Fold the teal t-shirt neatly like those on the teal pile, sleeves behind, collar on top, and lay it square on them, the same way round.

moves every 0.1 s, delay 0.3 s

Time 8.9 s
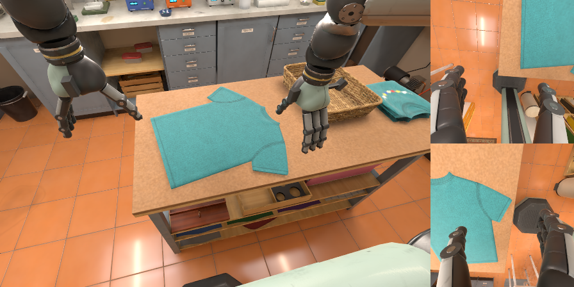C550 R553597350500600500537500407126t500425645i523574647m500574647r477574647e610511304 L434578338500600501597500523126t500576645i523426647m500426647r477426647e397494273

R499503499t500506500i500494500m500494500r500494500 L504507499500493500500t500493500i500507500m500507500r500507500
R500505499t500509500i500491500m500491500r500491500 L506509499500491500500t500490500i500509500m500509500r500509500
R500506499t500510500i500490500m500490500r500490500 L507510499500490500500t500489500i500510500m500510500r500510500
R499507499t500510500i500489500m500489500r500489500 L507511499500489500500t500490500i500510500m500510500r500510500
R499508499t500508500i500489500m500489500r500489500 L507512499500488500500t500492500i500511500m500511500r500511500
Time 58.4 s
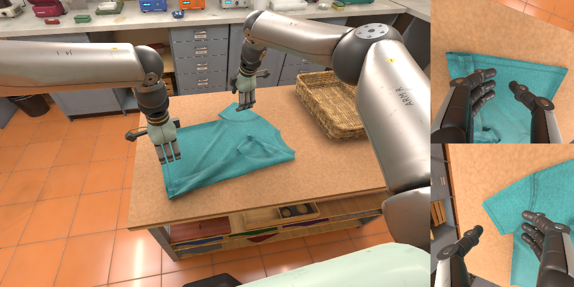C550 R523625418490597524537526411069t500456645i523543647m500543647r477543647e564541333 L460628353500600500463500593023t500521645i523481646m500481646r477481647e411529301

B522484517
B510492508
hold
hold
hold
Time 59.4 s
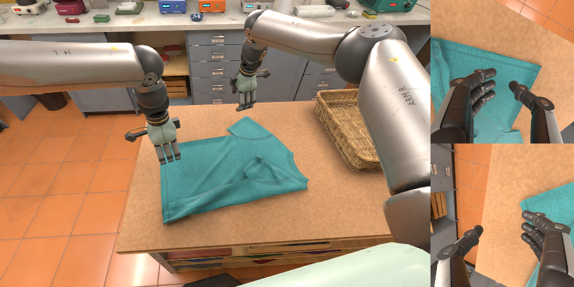C550 R523625418490597524537526411069t500456645i523543647m500543647r477543647e565541336 L460627352500600500463500593023t500521645i523481646m500481646r477481647e411529303

R501500496499501499500t500503500i500497500m500497500r500497500 L498501501500501500500t500501500i500499500m500499500r500499500
R502503496497502499500t500506500i500494500m500494500r500494500 L497503505
R503505495496502499500t500510500i500491500m500490500r500491500 L496504508499502500500
R504506494496502499500t500512500i500489500m500489500r500489500 L495504508499503499500
R505506493495503498500t500512500i500488500m500488500r500488500 L495505509500503499500
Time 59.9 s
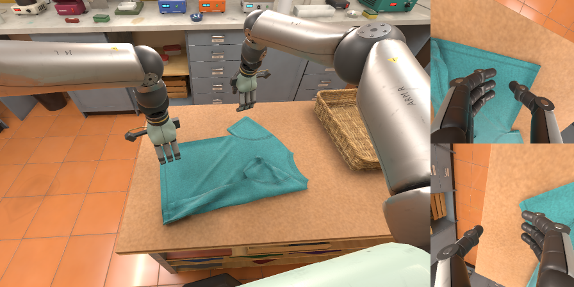C550 R523625418491597523536525410067t500457645i523542647m500542647r477542647e564541336 L460628353500600500464500593024t500521645i523481646m500480646r477480647e412529303

R506506492495503498500t500512500i500488500m500488500r500488500 L495505510500503500500
R506506492494503498500t500502500i500499500m500499500r500499500 L495506511499503500500
R506508492494504498500t500507498i500496499m500497499r500496499 L495506512499503499500
R506508492494504498500t500502500i500497500m500498500r500497500 L494506512499503499500
R506508491494503498500t500505500i500495500m500495500r500495500 L494506511499504500500
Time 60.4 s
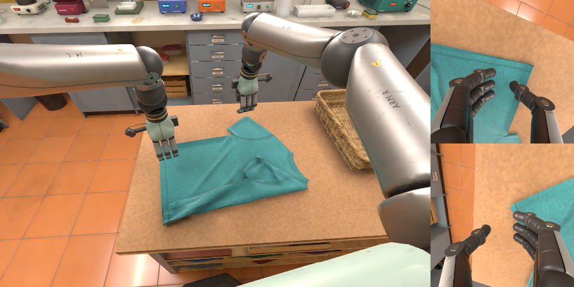C550 R526629415495599514532515406036t500471645i523526647m500526647r477526647e560543337 L458631359500600498469502595025t500522645i523480646m500480646r477480647e414531304

R506507491494503498500i500496500r500496500e470512499 L494506511499504500500
R506506491494503498500t500504499e469513498 L495505511500503500500
R505505491495503498500t500510497i500494499m500495499r500494499 L495505509500502500500
R504505492496503498500t500501500i500499500m500499500r500499500 L495504508500502500500
R504504492497502498500t500505499i500497499m500497499r500497499 L496503507500502499500
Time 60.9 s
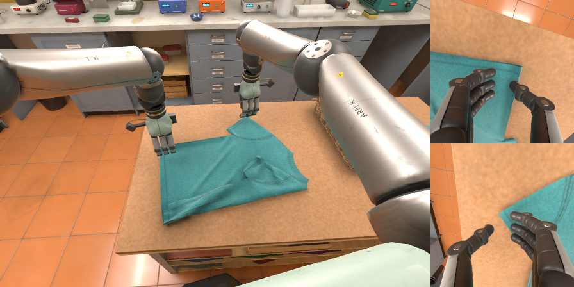C550 R530634411498600502526503403028t500476645i523522647m500522646r477522647e548548337 L455634366501600496475504597025t500522645i523480646m500480646r477480647e420535306

R503503493497502499500t500497502i500502501m500501501r500502501 L497503505500502499500
R502506494i500502500 L499506502
R501509495 L500509500
R501509496i500501500r500501500 L499510499
R500507497 L499508498
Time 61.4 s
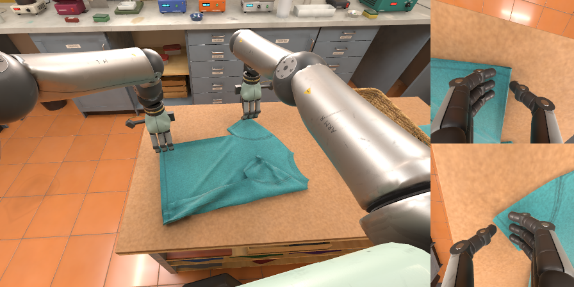C550 R532637409501600495521495402022t500480644i523520646m500520646r477520646e539553336 L453637370502600495479505598025t500522645i523480646m500480646r477480647e424538308

R500506496t500499500 L500506498
R500505496 L500504498
L500503498
R500500497
hold
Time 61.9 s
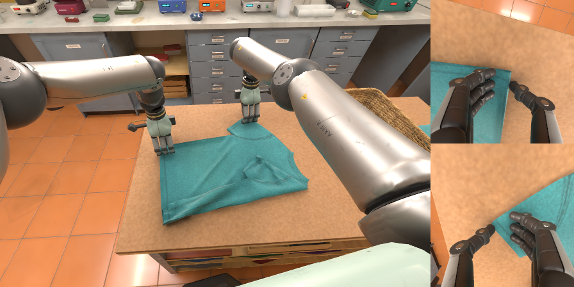C550 R532641409501600495521495402025t500478645i523521647m500521647r477521647e539556336 L453641370501600496479505598024t500521645i523480646m500480646r477480647e425541308

hold
R501500495t500504500i500497500m500496500r500496500 L500503496t500497500i500503500m500503500r500504500
R501500494t500505500i500495500m500494500r500495500 L500503495t500496500i500504500m500504500r500505500
R501500494m500494500r500495500e504497502 L501503494499500500500i500504500r500505500
R501500493t500505500i500495500m500494500r500495500e506496502 L501503494t500495500i500504500m500504500r500505500
R502500493t500505500i500495500m500494499r500495500e508496501 L501503493t500495500i500504500m500504500r500505500
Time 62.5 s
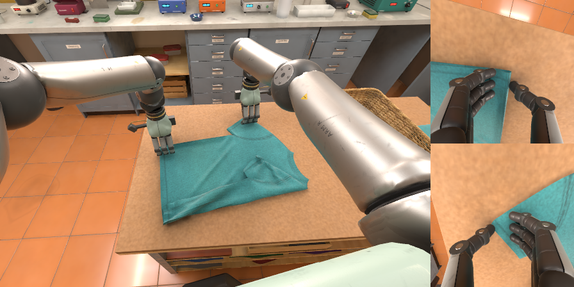C550 R532642409501600495521495402023t500478645i523520646m500519647r477520647e539556336 L453641370501600496479504598024t500522645i523481646m500481646r477481647e424541309

R502501494t500505500i500495500m500494499r500495500e508496501 L501503493t500494500i500504501m500504501r500505500
R501501494t500505500i500495500m500494500r500495500e506497500 L501503493i500504500m500504500r500506499
R501501493t500506500i500495500m500495500r500495500e505499501 L501503493t500493499i500505500m500505500r500506500
Rt500506500i500495500m500495500r500494500e501502500 Lt500493499i500505500m500505500r500505500
Rt500506500i500495500m500494500r500494500 L500503495t500493499i500505500m500505500r500505500
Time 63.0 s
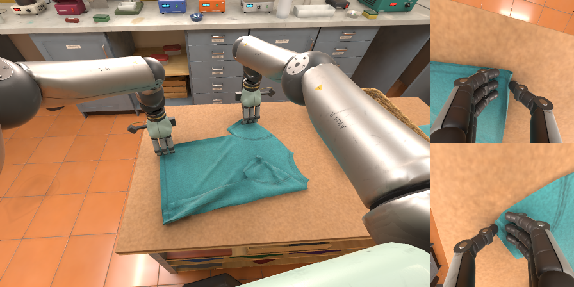C550 R532642407501600495521495402010t500484645i523513647m500512647r477513647e543553337 L453641369501600496478504598016t500520646i523487647m500486647r477488647e423540308

Rt500506500i500495500m500494500r500494500 L500503496t500493499i500505500m500505500r500506500
Rt500506500i500494500m500494500r500494500 Li500505500m500505500r500506500
Rt500503499i500494500m500498499r500493499 Lt500494500i500505500m500505500r500506500
Ri500494499 Lt500495500i500505500m500506500
Rt500511495i500497498m500492497r500496498 Lt500494500i500506500m500506500
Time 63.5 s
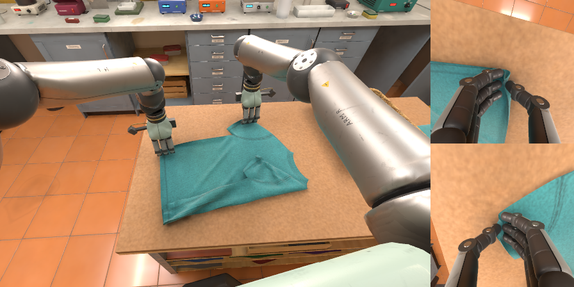C550 R532642407501600495521495402000t500489646i523507647m500507648r477506647e546552338 L453641368501600496479505598004t500514645i523493647m500493647r477495647e422540308

Rt500516493i500496497m500489496r500495497 Lt500497499i500502500m500503499r500502499
Rt500521490i500494497m500486495r500493496 Lt500491496i500504498m500507497r500505498
Rt500520490 Lt500485493i500507496m500511495r500507496
Ri500497498 Lt500481491i500510496m500513495r500509496
Ri500499499 Lt500483492i500507497
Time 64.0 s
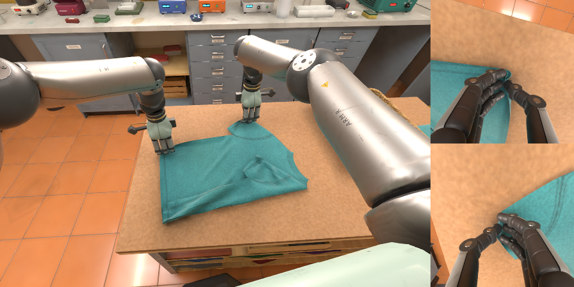C550 R532642407501600495521495402000t500491646i523500645m500508648r477499645e545552338 L453641368501600495478505598000t500511646i523497647m500494648r477499647e423540309

Lm500514494
hold
hold
hold
R500499496 L500501498
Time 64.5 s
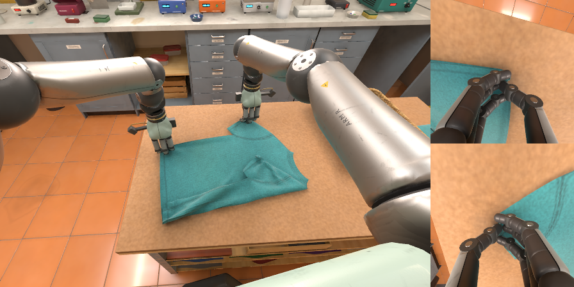C550 R532642407501600495521495402000t500491646i523496643m500508648r477494643e545552337 L453641368501600495478505598000t500502642i523506643m500493648r477508643e423540308

R501496496 L500498497
R501492496 L500495497t500491495
R501489495 L500492497
R500489495t500515492 L499491497
R500492495 L499492497
R500496496t500509495 L500495498
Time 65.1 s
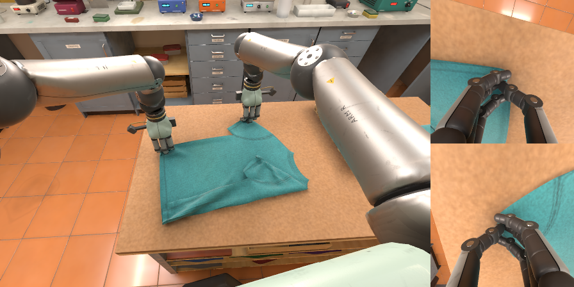C550 R532640406501600495521495402000t500496644i523496643m500511650r477494643e547550337 L454640367501600495479505598000t500501642i523506643m500491649r477508643e422539307

Rt500509495
hold
Rt500495503i500508504m500493497r500509504
hold
Rt500496502r500508503
R501499496t500498501
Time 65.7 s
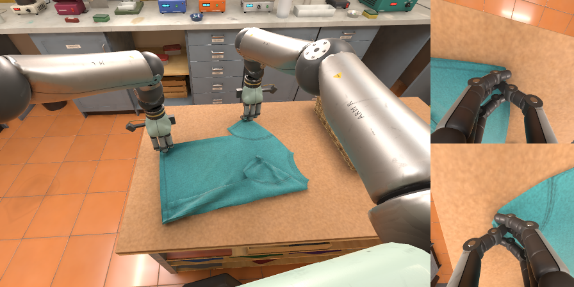C550 R532637405501600495521495402000t500500642i523496643m500510650r477494643e549547337 L454637367501600495479505598000t500501642i523506643m500491649r477508643e422537307

Ri500501500 L500500498
R500499496m500494497
L499499498
Rt500499500 L499499498
Rm500495497
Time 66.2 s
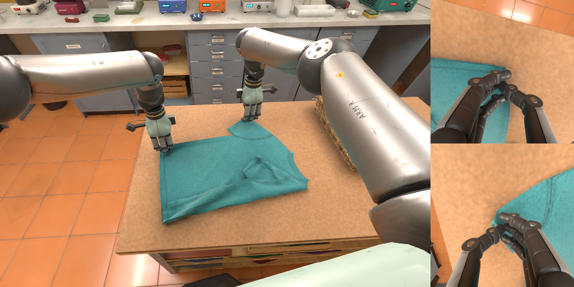C550 R533637405501600495521495402000t500496644i523503647m500509649r477503646e550547337 L454637367501600495479505598000t500501642i523506643m500491649r477508643e422537307

Rt500499500
hold
Ri500499500m500494498r500499500
Rt500500499
hold
Rt500501500
Rt500501500
hold
Rm500495498
Rt500501500
Rt500500499
Rt500499500m500496498
Rt500499500
Rt500501500m500495498
R501499497t500499500i500501500m500497498r500501500
R501498497499500499500t500491502i500509501m500505499r500509501 L500498498
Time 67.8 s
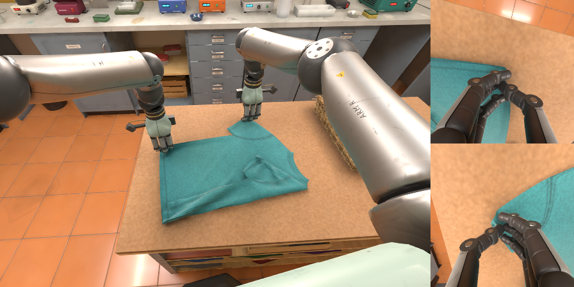C550 R532637405501600495521495402000t500495643i523503646m500508648r477502646e550547337 L454638367501600495479505598000t500501642i523506643m500491649r477508643e421537307

R501498497498500499500t500480502i500519501m500514499r500519501 L500496497
Rt500476501i500522500m500519499r500522500 L499495497
R500499496i500518500m500516500r500518500 L499495497
Rt500489500 L500495496
Rt500496500m500504500 L501496496
L500496497
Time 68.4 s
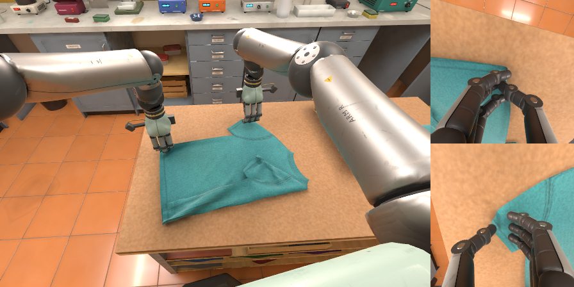C550 R533637405502600493521493403027t500477645i523520647m500522647r477520647e546549337 L454636366501600495478505598000t500501642i523506643m500491649r477508643e421537307

Lt500503502i500492503m500507497r500490503
Rm500500499 L500498498
R500500497 L500499498t500502501
R500503496
R500506496 Lt500501500i500498500r500498500
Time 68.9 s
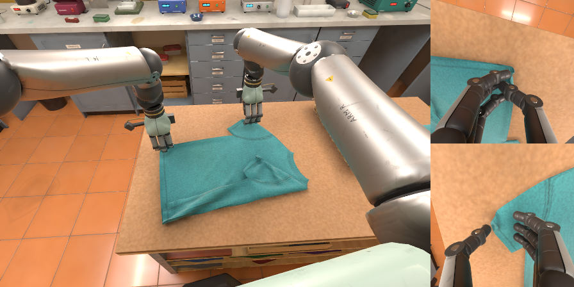C550 R533637405502600493521493403040t500470645i523528647m500528647r477528647e546548337 L454635365501600495479505598000t500503643i523503644m500491649r477504644e420535307

R501507497 Lt500502500i500498500m500506497r500498500
R500507497 Li500499500
R500506497 Lt500501500
R500504496
R500503496
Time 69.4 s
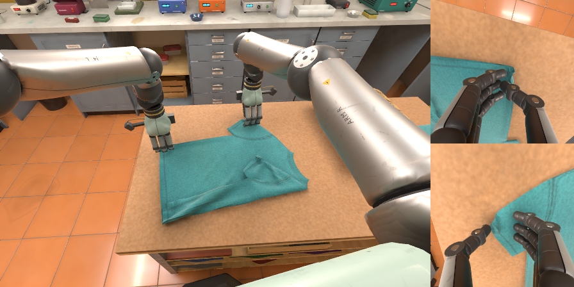C550 R533640405502600493521493403039t500470645i523528647m500528646r477528647e546550337 L454635365501600495479505598000t500505643i523498646m500492649r477498646e420535307

Lr500501500
R500502496
hold
hold
L500500499m500504498
L500501499t500505501i500496501m500500499r500495501
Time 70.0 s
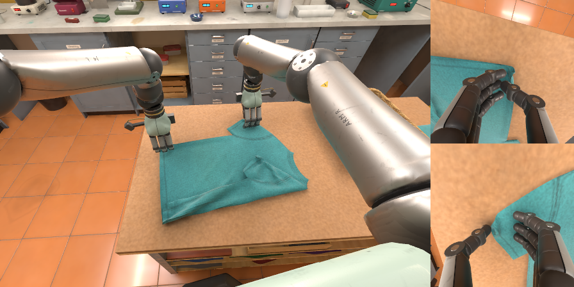C550 R533642406501600494521494402039t500471645i523528647m500528646r477528647e546552337 L454635365501600495479505598000t500506643i523497646m500492648r477498646e420535307

L499501500t500515501i500486501m500490499r500485501
L499501500499500500500t500522502i500481501m500483499r500477501
L500502500t500520501i500481500m500481499
Li500486500r500487500
Rt500499501 L500502499m500494500
Lt500502500
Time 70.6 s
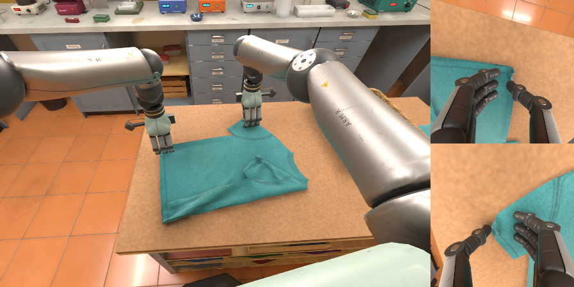C550 R533642406501600494521494402039t500471645i523528647m500528646r477528647e546552337 L454635366501600494479506597021t500520645i523484647m500482647r477482647e421536307

L499502500499500500500
hold
L500501500
L500502500
Rt500498501 L500504499
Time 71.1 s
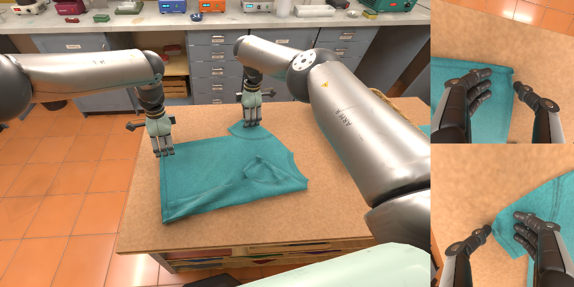C550 R533642406501600494521494402038t500471645i523528647m500528646r477528647e546552337 L454637366501600493479507597039t500529645i523473647m500473647r477473647e422537308

L500506499
L500507499
L500507499
L500506498
L500505498
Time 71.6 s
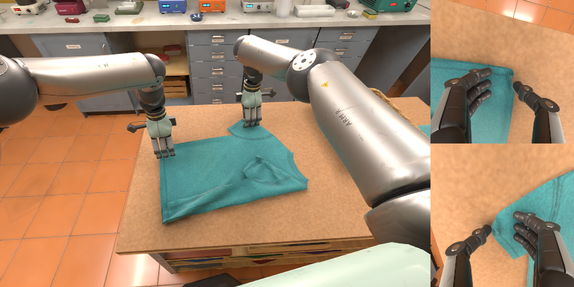C550 R533642406501600494521494402038t500471645i523528647m500528646r477528647e546552337 L454639367501600493479507597039t500529645i523473647m500473647r477473647e423539308

Rt500497500 L499503499
L499503499
L500503498
L500503498t500502501
hold
Rt500498501
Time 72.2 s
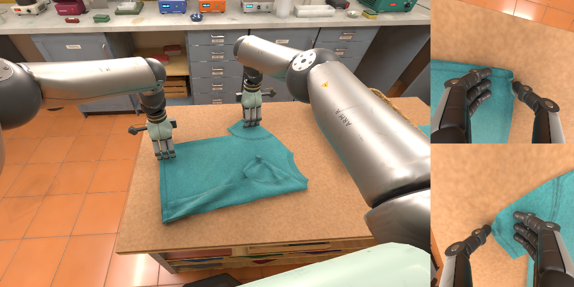C550 R533642406501600494521494402039t500471645i523528647m500528646r477528647e545552337 L454641367501600494479506597037t500527644i523473647m500473647r477473647e423540309

Rt500500501i500497500m500499501r500497500 Lt500500501i500502500m500503500r500502500
R500502495t500504500i500494499m500495500r500494499 L500503496t500496501i500505500m500506500r500505500
R500502493498500500500t500505500 L500503495498500499500
R501502492i500494500m500494500r500494500 L501503494497500499500i500505500m500506499r500505500
R501502492498500499500i500495500m500495500r500495500 L501503493t500494500i500505500m500506500r500505500
R502502491t500505500i500496500m500495500r500496500 L501504492i500505500m500506500r500505500
R502502490498500499500t500505500i500495500m500495500r500495500 L501504491497500499500i500505500m500505500r500505500
R502502490t500506500i500495500m500495500r500495500 L501504491t500493499i500505500m500506500r500505500
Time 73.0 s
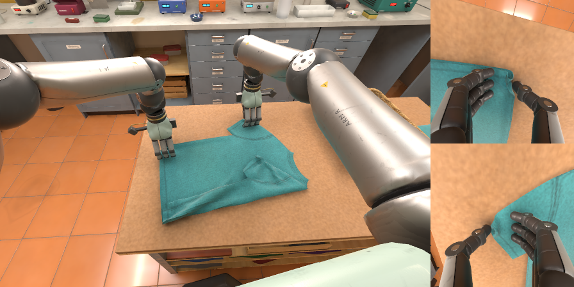C550 R533642405501600493521493403034t500471645i523522646m500523647r477522646e546551337 L454641367502600494478507597032t500527645i523478647m500478647r477478647e423540308

R502502491497500499500i500495500m500495500r500495500 L501504492497500500500t500493499i500505500m500506500r500505500
R502502491t500506500i500495500m500495500r500495500 L501504492496500500500t500493499i500505500m500506500r500505500
R501503491t500506500i500495500m500495500r500495500 L501504493i500505500m500506500r500505500
R502503490498500500500t500506499i500495500m500495500r500495500 L500504492497500499500t500493500i500505500m500506500r500505500
R502503490497500500500t500507499i500495500m500495500r500495500 L501504491i500506500m500506500r500505500
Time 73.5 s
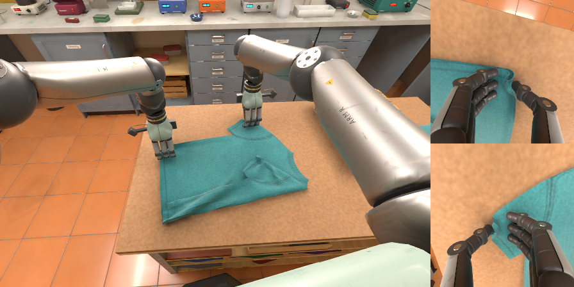C550 R533642403502600491521491403024t500474645i523515647m500516647r477515647e546551337 L454641365502600492478508597022t500526646i523485647m500486647r477485647e422540308

Rt500507499i500495500m500495500r500495500 Li500506500m500506500r500505500
Ri500495500m500495500r500495500 Lt500493499i500506500m500506499r500505500
Rt500506500i500495500m500494500r500495500 Lt500492499i500506500m500505500r500506500
Ri500495500m500494500r500495500 Li500506500r500506500
Rt500506500i500495500m500494500r500495500 Lt500492499m500502500
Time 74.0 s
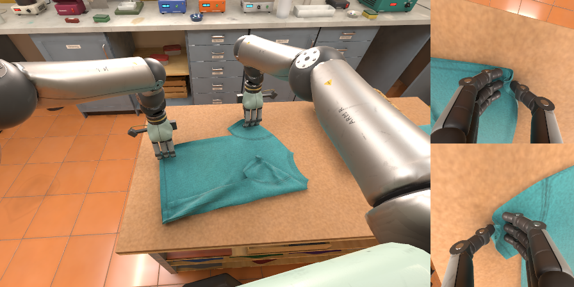C550 R533642402502599489521489403013t500479645i523508647m500509647r477508647e547551337 L455641364502600490478510597011t500523646i523492647m500495647r477492647e422540308

Rt500506500i500496500r500496500 Lt500493499
Rt500507499 Lt500493499
Rt500507499 Lt500493499
Rt500508499 Lt500493499r500501500
Rt500508499 Lt500492499
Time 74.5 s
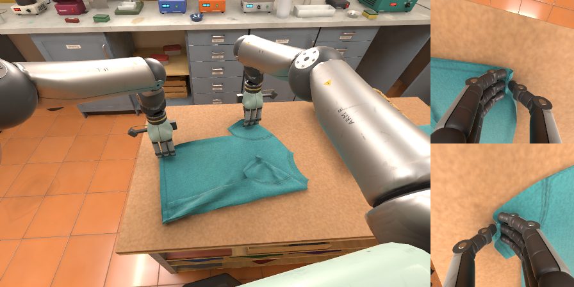C550 R533642402502599489521489403002t500482646i523502647m500502647r477502647e546551337 L455641363503599490478510597003t500519646i523499647m500499647r477499647e422540308

Rt500508499
Rt500509499 Lt500492499
Rt500505498 Lt500491499
Rt500511495i500497498m500493497r500496498
Rt500516493i500494497m500490496r500493497 Lt500495498i500501499
Rt500521490i500492496m500488494r500492496 Lt500489495i500504498m500507497r500503498
Rt500520491 Lt500483492i500507496m500510495r500506496
Lt500479491i500509496m500512495r500508496
Lt500480491m500512494
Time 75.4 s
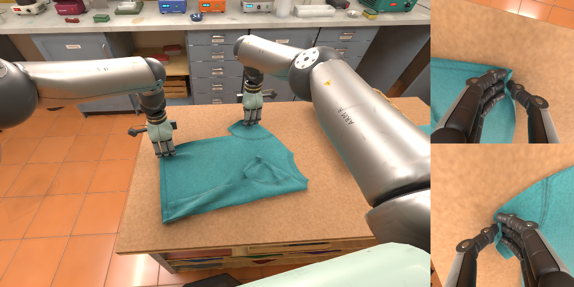C550 R533642402502599489521489403000t500486646i523498645m500504648r477498646e546551337 L455641364502599490478510597002t500516647i523499647m500497648r477500647e422540308

hold
Li500504498
hold
hold
hold
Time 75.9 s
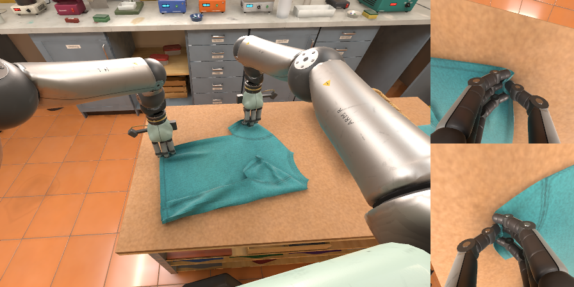C550 R533642401502599489521489403000t500488645i523492643m500506648r477493643e546551337 L455641363503599490478511597000t500513646i523505645m500496648r477507643e422540308

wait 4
R501502495
R501498495 L499501496
R501491495501500500500 L499497497500500500500
R501484495503500500500 L499494497502500501500
R502481494504500500500 L500493496503500501500
R502483491504500501500t500515492 L500494496504500501500
R501484490504500501500 L500495496504500501500
R501484490504500501500 L500495496504500501500
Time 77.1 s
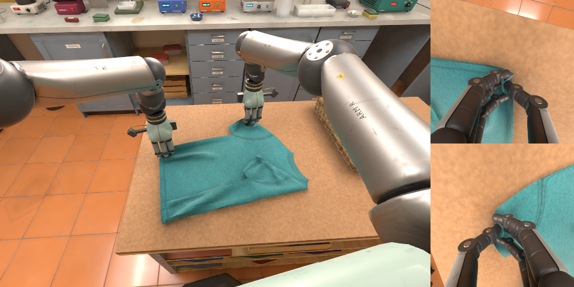C550 R534638400502600491521490403000t500490645i523492643m500508649r477492643e552547337 L455640362502600490479510597000t500511645i523506644m500494649r477507643e421539307

R502484489503500501500 L500495496504500500500
R503484487504500501500 L500495495505500500500
R502484485505500502500m500483493 L501495494505500501500
R502484483505500502500 L501494493505500501500
R503484483504500501500e522488491 L501494493505500501500e495493497
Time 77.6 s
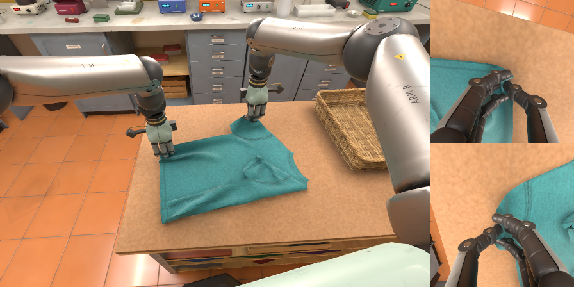C550 R535630396501600498522498402000t500492644i523492643m500508649r477492643e568538335 L455638361500600498479502598000t500510644i523506644m500493649r477507643e416536306

R502487486503500501500e515488492 L500496494504500501500t500486493
R501494492e506494496
R500499497500500500500
hold
hold
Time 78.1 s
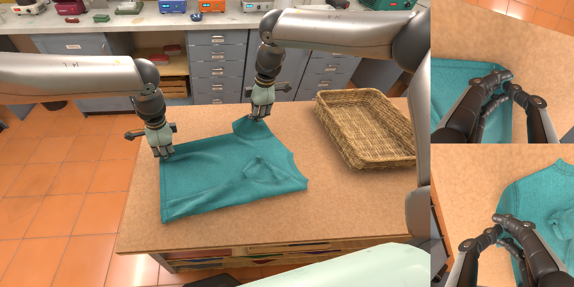C550 R536622389498600507521507403000t500492644i523492643m500508650r477492643e583532330 L456635359498600507479493597000t500510644i523506644m500493649r477507643e411532304

hold
hold
R499498500
hold
hold
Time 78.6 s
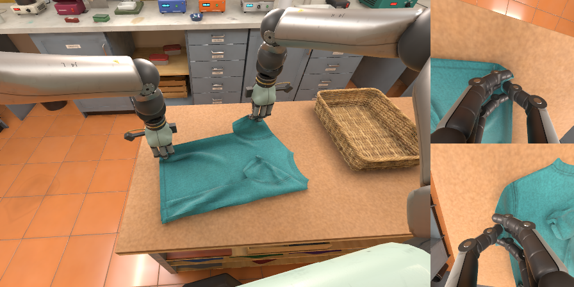C550 R536622389498600507521507403000t500492644i523492643m500508650r477492643e584531330 L456635359498600507479493597000t500510644i523506644m500493649r477507643e411532303

hold
R500499499501500500500
hold
R500498497 L500499498501500500500
R501493490503500500500 L500497496503500501500
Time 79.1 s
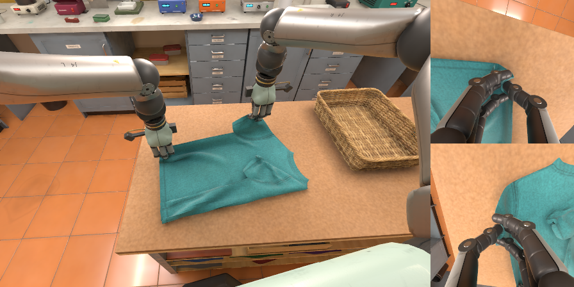C550 R536622389498600507521507403000t500492644i523492643m500508650r477492643e583531330 L456635359498600507479493597000t500510644i523506644m500493649r477507643e411532303

R502488482505500501500 L500496493505500501500
R504487478505500501500 L501495491506500501500
R505488477505500501500 L501496491506500501500
R504491476506500501500 L501497492505500501500
R504494476506500501500 L501498491505500501500
